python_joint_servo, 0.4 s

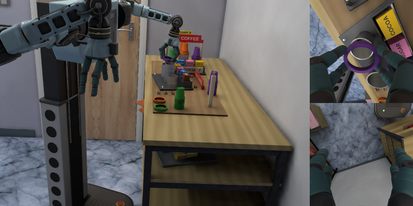R joints -48 80 74 124 99 -115 -63, 318 -410 309, 0 0 -100, 0 100 0, 112, tips 19 -66 131, 19 66 131, -19 66 131, -19 -66 131. L joints 84 118 -97 100 -92 87 -22, 206 608 139, -17 -1 -99, 98 -8 -17, 48, tips 19 32 131, 19 -33 131, -19 -32 131, -19 33 131. Torso joints 779. Base. Camera 750 -1176 619, -30 87 -39, 94 35 6
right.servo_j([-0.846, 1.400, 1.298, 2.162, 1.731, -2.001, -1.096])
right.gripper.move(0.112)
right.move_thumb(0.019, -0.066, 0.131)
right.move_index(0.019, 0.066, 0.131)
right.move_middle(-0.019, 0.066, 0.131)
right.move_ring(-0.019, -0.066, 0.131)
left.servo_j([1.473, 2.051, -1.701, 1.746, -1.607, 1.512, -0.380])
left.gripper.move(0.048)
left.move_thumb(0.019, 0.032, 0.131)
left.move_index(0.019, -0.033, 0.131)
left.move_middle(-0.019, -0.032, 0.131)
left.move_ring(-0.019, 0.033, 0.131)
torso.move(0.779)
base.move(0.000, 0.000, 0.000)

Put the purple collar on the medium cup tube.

left.servo_j([1.465, 2.047, -1.724, 1.736, -1.613, 1.481, -0.380])
left.gripper.move(0.034)
left.move_thumb(0.019, 0.024, 0.129)
left.move_index(0.019, -0.019, 0.129)
left.move_middle(-0.019, -0.019, 0.128)
left.move_ring(-0.019, 0.019, 0.129)
